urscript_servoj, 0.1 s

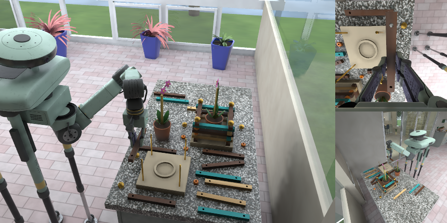R joints -44 119 60 101 53 109 21, 601 -116 181, 0 -1 -100, -100 3 0, 19. Torso joints 611. Base. Camera 873 -951 967, -14 79 -59, 98 18 0
servoj([-0.7691, 2.0817, 1.0512, 1.7577, 0.9313, 1.9063, 0.3581])
rq_move(215)
set_torso([0.611])
set_base([0.000, 0.000, 0.0000])

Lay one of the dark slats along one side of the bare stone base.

servoj([-0.7657, 2.0801, 1.0573, 1.7468, 0.9379, 1.9090, 0.3681])
rq_move(255)
